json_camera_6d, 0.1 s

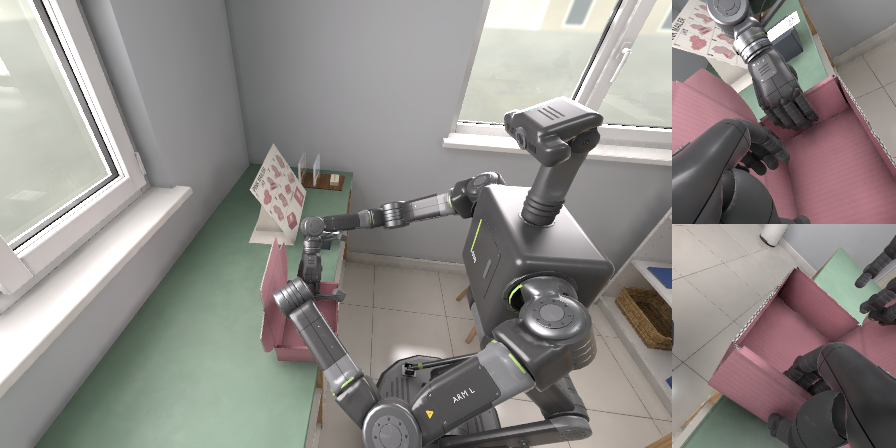R -71 228 1064, -3 82 57, -1 57 -82, 18, tips 15 36 123, 21 69 125, 4 69 124, -12 69 121, -27 69 109. L -95 249 873, -3 79 61, 13 61 -78, 57, tips 15 -11 124, 21 -83 125, 4 -83 125, -12 -83 122, -28 -85 109. Base. Camera 1611, 3 -79 -61
{"right": {"position": [-0.071, 0.228, 1.064], "rotation": [0.999, 0.030, 0.011, -0.008, 0.568, -0.823], "gripper": 0.018, "thumb": [0.015, 0.036, 0.123], "index": [0.021, 0.069, 0.125], "middle": [0.004, 0.069, 0.124], "ring": [-0.012, 0.069, 0.121], "little": [-0.027, 0.069, 0.109]}, "left": {"position": [-0.095, 0.249, 0.873], "rotation": [0.991, -0.056, 0.122, 0.131, 0.609, -0.782], "gripper": 0.057, "thumb": [0.015, -0.011, 0.124], "index": [0.021, -0.083, 0.125], "middle": [0.004, -0.083, 0.125], "ring": [-0.012, -0.083, 0.122], "little": [-0.028, -0.085, 0.109]}, "base": [0.000, 0.000, 0.000]}

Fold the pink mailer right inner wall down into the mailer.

{"right": {"position": [-0.070, 0.226, 1.063], "rotation": [0.999, 0.031, 0.012, -0.004, 0.472, -0.882], "gripper": 0.002, "thumb": [0.018, 0.064, 0.110], "index": [0.020, 0.054, 0.121], "middle": [0.004, 0.064, 0.123], "ring": [-0.012, 0.067, 0.121], "little": [-0.027, 0.069, 0.109]}, "left": {"position": [-0.095, 0.249, 0.873], "rotation": [0.991, -0.056, 0.123, 0.131, 0.609, -0.782], "gripper": 0.057, "thumb": [0.015, -0.011, 0.124], "index": [0.021, -0.082, 0.125], "middle": [0.004, -0.083, 0.125], "ring": [-0.012, -0.084, 0.122], "little": [-0.027, -0.085, 0.109]}, "base": [0.000, 0.000, 0.000]}
